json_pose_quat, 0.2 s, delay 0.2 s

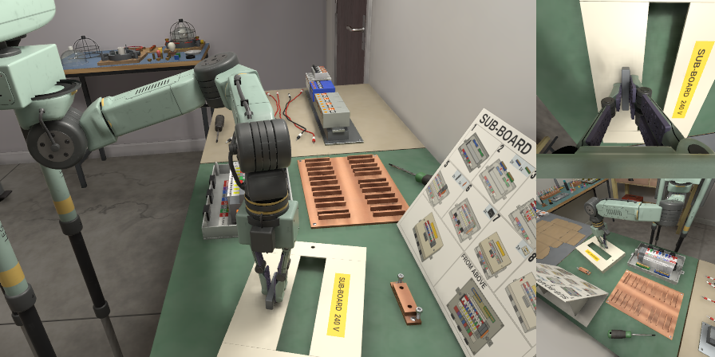R 656 -319 53, 0 0 -100, 97 -25 0, 11. Base. Camera 664 -850 527, -1 88 -47, 100 -3 -6
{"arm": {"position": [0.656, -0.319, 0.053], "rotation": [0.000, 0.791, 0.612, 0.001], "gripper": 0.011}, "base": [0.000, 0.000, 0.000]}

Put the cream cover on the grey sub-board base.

{"arm": {"position": [0.655, -0.315, 0.071], "gripper": 0.000}}
